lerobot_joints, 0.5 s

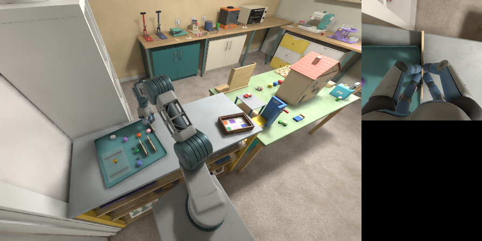R joints 7 -19 50 80 0 51 138, 683 70 833, 0 0 -100, -60 -80 0, 11, tips 0 -14 157, 17 0 157, 0 16 157, -14 0 158. Torso joints 594. Base. Head -25 49. Camera 11 130 1564, 60 -28 -75, -43 -91 0
{"j1.pos": 7.5, "j2.pos": -18.7, "j3.pos": 49.7, "j4.pos": 79.6, "j5.pos": -0.1, "j6.pos": 50.8, "j7.pos": 138.1, "grip.pos": 7, "thumb_x.pos": 0.0, "thumb_y.pos": -14.2, "thumb_z.pos": 156.9, "index_x.pos": 16.8, "index_y.pos": 0.0, "index_z.pos": 157.4, "middle_x.pos": 0.0, "middle_y.pos": 16.3, "middle_z.pos": 157.2, "ring_x.pos": -13.9, "ring_y.pos": 0.0, "ring_z.pos": 158.2, "t1.pos": 594.3, "forward.pos": 0.0, "left.pos": 0.0, "turn_left.pos": 0.0, "pan.pos": -25.2, "tilt.pos": 48.6}

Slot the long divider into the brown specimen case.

{"j1.pos": 7.5, "j2.pos": -18.7, "j3.pos": 49.7, "j4.pos": 79.5, "j5.pos": 0.0, "j6.pos": 50.8, "j7.pos": 138.1, "grip.pos": 0, "thumb_x.pos": 0.0, "thumb_y.pos": 2.3, "thumb_z.pos": 148.6, "index_x.pos": -7.8, "index_y.pos": 0.0, "index_z.pos": 143.5, "middle_x.pos": 0.0, "middle_y.pos": -5.8, "middle_z.pos": 144.1, "ring_x.pos": 8.3, "ring_y.pos": 0.0, "ring_z.pos": 142.7, "t1.pos": 594.3, "forward.pos": 0.0, "left.pos": 0.0, "turn_left.pos": 0.0, "pan.pos": -25.1, "tilt.pos": 48.6}
